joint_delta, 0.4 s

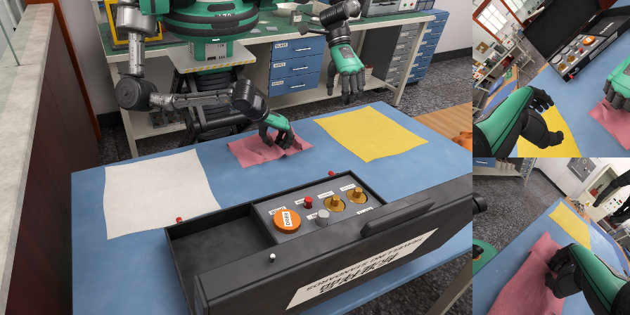R joints 28 19 -46 102 56 -75 -42, 376 45 13, 0 2 -100, -2 100 2, 11, tips 17 42 119, 21 65 123, 4 70 123, -12 74 122, -28 76 109. L joints 29 76 -33 138 46 -69 52, 413 223 155, 3 0 -100, -99 12 -3, 55, tips 15 -12 125, 21 -81 125, 4 -82 125, -13 -82 121, -28 -85 109. Torso joints 280. Base. Camera 1025 -368 546, -72 33 -61, 41 91 1

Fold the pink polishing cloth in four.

R501493496492496503500525t498481505i500507502m500501502r500497500l500497500 L501498499498500499498501t500500500i500500500m500500500r500501500l500500500 B500500500
